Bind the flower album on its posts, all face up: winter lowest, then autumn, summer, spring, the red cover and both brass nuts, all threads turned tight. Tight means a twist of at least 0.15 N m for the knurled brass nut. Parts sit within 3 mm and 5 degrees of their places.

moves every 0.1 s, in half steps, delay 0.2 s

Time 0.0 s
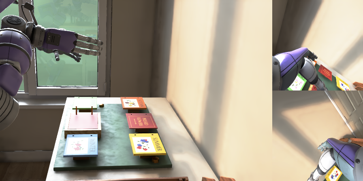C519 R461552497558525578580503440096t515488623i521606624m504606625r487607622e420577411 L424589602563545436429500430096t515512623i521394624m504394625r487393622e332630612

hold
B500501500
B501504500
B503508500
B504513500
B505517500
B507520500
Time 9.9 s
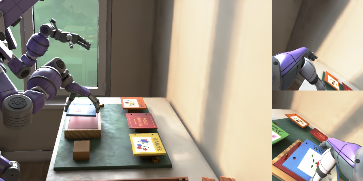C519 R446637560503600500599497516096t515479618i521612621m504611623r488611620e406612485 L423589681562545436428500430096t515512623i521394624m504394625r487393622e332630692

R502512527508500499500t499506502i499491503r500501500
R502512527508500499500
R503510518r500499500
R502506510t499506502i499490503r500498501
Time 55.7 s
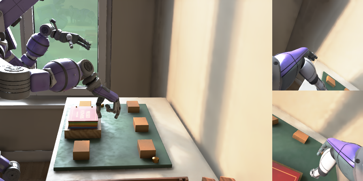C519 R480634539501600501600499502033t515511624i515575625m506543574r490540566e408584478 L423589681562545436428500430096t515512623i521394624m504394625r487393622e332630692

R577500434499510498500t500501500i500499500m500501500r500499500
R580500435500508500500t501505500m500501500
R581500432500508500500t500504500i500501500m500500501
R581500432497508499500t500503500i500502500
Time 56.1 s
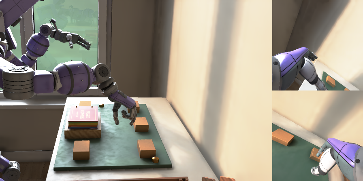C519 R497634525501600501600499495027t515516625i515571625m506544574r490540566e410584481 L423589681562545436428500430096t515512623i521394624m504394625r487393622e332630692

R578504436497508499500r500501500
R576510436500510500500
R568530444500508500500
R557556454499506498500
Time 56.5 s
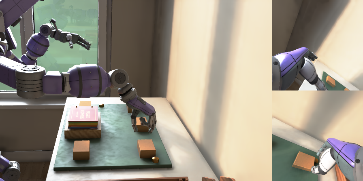C519 R514635511500600500599500490025t515519625i516574625m506544575r490540566e417585488 L423589681562545436428500430096t515512623i521394624m504394625r487393622e332630692

R536566471497504499500
R517556487
R506538498
hold
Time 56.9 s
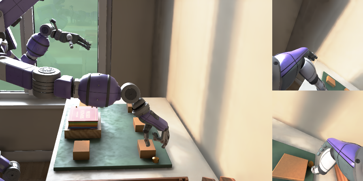C519 R525646502499600500599501486025t515519625i515574625m506544575r490541566e426590502 L424589681562545436428500430096t515512623i521394624m504394625r487393622e332630692

R500504500
hold
hold
R500512500
R499526498t500503500i500498500
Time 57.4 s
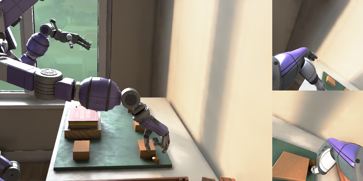C519 R525649502500600500599500485025t515519625i515574625m506544575r490541566e427592504 L423589681562545436428500430096t515512623i521394624m504394625r487393622e332629692

R500534500m500500499
R500536500t500507499i500494499m500500498r500500498
R500528500t500501500i499500500m500500499r500499500
R500518500t500505499i500496499r500500499
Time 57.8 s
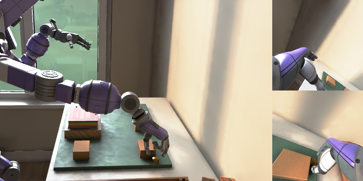C519 R525654502500600500599500486023t515521625i516573625m506543575r490541566e427594505 L423589681562545436428500430096t515512623i521394624m504394625r487393622e332630692

Rt500499500i500500501m500500501r500500501
R500504500t500503500i500497500
Rt500507499i500494499m500500498r500500498
Rt500503500i500497500m500500501r500500501
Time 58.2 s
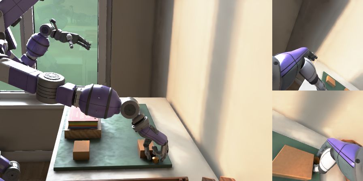C519 R525658502500600500599500486017t515525624i515570625m506543573r490540565e428596507 L423589681562545436428500430096t515512623i521394624m504394625r487393622e332630692

Rt500503500i500497500m500500501
Rt500497501r500500501
Ri500496500
hold
Ri500496500
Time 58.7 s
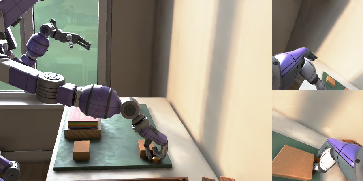C519 R525658502500600500599500485012t515528624i515567625m506543574r490540566e428596507 L423589681562545436428500430096t515512623i521394624m504394625r487393622e332630692

Rt500506499
Rt501511498i501493498m500500497r500500498
Rt501515496i502489496r500500497
Rm500500497
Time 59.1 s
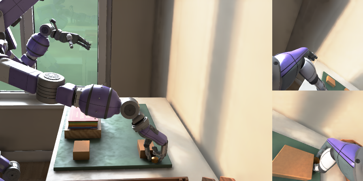C519 R525658502500600500599500485013t515526625i515564625m506543574r490540566e428596507 L423589681562545436428500430096t515512623i521394624m504394625r487393622e332630692

Rt501513496i502488496m500500497r500500497
Rt501512497m500500497r500500497
Rm500500497
Rm500500497r500500497
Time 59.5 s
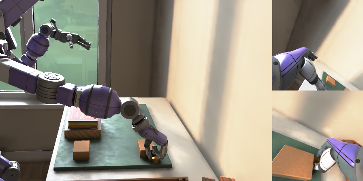C519 R525658502500600500599500485010t515529624i516564625m506543571r490540563e428596507 L423589681562545436428500430096t515512623i521394624m504394625r487393622e332630692

hold
R500488500500498500500m500500497r500501497
R500468500500496500500
R498440501500492500500m500500497r500501498
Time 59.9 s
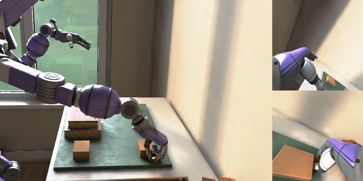C519 R525658502500600500599500485010t515529624i516564625m506543567r490540559e428596507 L423589681562545436428500430096t515512623i521394624m504394625r487393622e332630692

R497414503500490500500
R490404512500486500500
R475414531500480500500m500501499r500501499
R459432550500474500500e470466445
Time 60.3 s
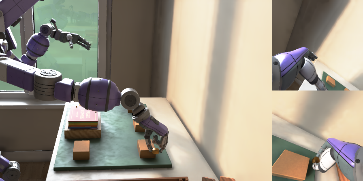C519 R525646502500600500600500491010t515529624i516564625m506544564r490542557e426591502 L424589681562545436428500430096t515512623i521394624m504394625r487393622e332630692

R444462566501470502500
R434486579501468502500
R430498585503468501500
R432504584503470501500
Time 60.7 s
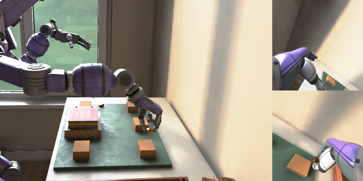C519 R517632511500600499600500508010t515529624i516564625m506544563r490542556e420584491 L423589681562545436428500430096t515512623i521394624m504394625r487393622e332630692

R430504585501470502500
R430504587501468502500
R432504584501470502500
R430504587501470502500
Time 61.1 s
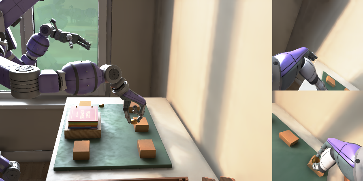C519 R501632529501600499595500531010t515529624i516564625m506544563r490543556e414584484 L423589681562545436428500430096t515512623i521394624m504394625r487393622e332630692

R430504587503470501500
R432502586503468501500e503496503
R433502583501470502500t502513497i501488497m500501500r500501500
R433502581501470502500
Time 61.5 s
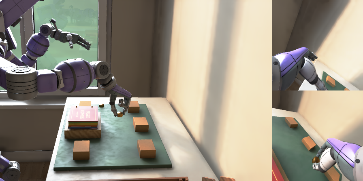C519 R486632548501600500586500551010t515529624i516564625m506544563r490543556e412585483 L423589681562545436428500430096t515512623i521394624m504394625r487393622e332630692

R431502582501470502500
R432502584501470502500
R435502583500472500500
R442502572500474500500
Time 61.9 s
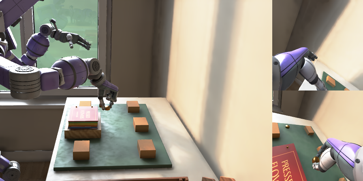C519 R471633566500600500572500570010t516530624i516564625m506545563r490543556e414585485 L423589681562545436428500430096t515512623i521394624m504394625r487393622e332630692

R457500551501482502500e515498518
R475500529501490502500e511494513
R490500512
hold
